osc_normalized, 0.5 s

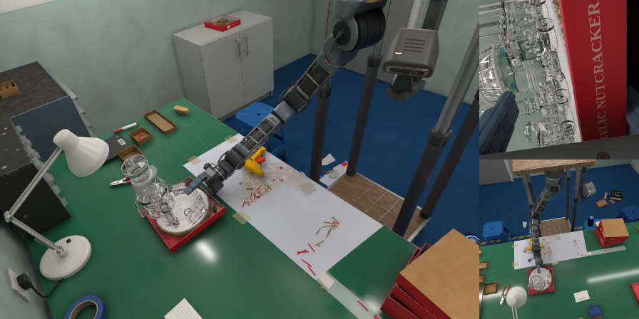R 835 -261 58, 96 0 -28, -28 0 -96, 93. Camera 1151 501 930, -44 -61 -66, -76 65 -9

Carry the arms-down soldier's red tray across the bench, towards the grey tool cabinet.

[-0.148, -0.001, -0.029, 0.004, 0.418, 0.000, -1.00]
